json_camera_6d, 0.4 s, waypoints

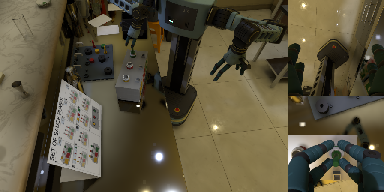R -87 -318 1217, -31 55 78, 16 -77 61, 4, tips 18 -10 131, 19 10 131, -19 11 131, -19 -12 131. L 382 -106 910, 0 60 80, -96 22 -16, 112, tips 19 66 131, 19 -66 131, -19 -66 131, -19 66 131. Base. Camera 1000, 0 -60 -80
{"right": {"position": [-0.087, -0.318, 1.217], "rotation": [-0.937, -0.316, -0.148, 0.164, -0.773, 0.613], "gripper": 0.004, "thumb": [0.018, -0.010, 0.131], "index": [0.019, 0.010, 0.131], "middle": [-0.019, 0.011, 0.131], "ring": [-0.019, -0.012, 0.131]}, "left": {"position": [0.382, -0.106, 0.910], "rotation": [0.269, 0.770, -0.579, -0.963, 0.216, -0.159], "gripper": 0.112, "thumb": [0.019, 0.066, 0.131], "index": [0.019, -0.066, 0.131], "middle": [-0.019, -0.066, 0.131], "ring": [-0.019, 0.066, 0.131]}, "base": [0.000, 0.000, 0.000]}

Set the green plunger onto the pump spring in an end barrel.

{"right": {"position": [-0.088, -0.310, 1.228], "rotation": [-0.937, -0.315, -0.147, 0.163, -0.773, 0.614], "gripper": 0.004, "thumb": [0.018, -0.010, 0.131], "index": [0.019, 0.010, 0.131], "middle": [-0.019, -0.001, 0.126], "ring": [-0.019, -0.001, 0.127]}, "left": {"position": [0.383, -0.105, 0.910], "rotation": [0.269, 0.770, -0.578, -0.963, 0.217, -0.159], "gripper": 0.112, "thumb": [0.019, 0.066, 0.131], "index": [0.019, -0.066, 0.131], "middle": [-0.019, -0.066, 0.131], "ring": [-0.019, 0.066, 0.131]}, "base": [0.000, 0.000, 0.000]}
